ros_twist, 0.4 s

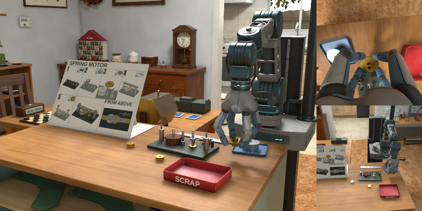R 578 56 70, 0 0 -100, 66 -75 0, 48, tips 0 -26 157, 26 0 157, 0 40 157, -40 0 157. Base. Camera 1602 384 423, -84 -50 -23, -51 86 -1

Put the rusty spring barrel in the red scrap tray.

twist: {linear: {x: 0.001, y: 0.021, z: -0.099}, angular: {x: 0.00, y: 0.00, z: 0.00}}
gripper: {position: 0.033}
thumb: {thumb_x: 0.000, thumb_y: 0.000, thumb_z: 0.000}
index: {index_x: 0.000, index_y: 0.000, index_z: 0.000}
middle: {middle_x: 0.000, middle_y: 0.000, middle_z: 0.000}
ring: {ring_x: 0.000, ring_y: 0.000, ring_z: 0.000}
cmd_vel: {linear: {x: 0.000, y: 0.000}, angular: {z: 0.000}}
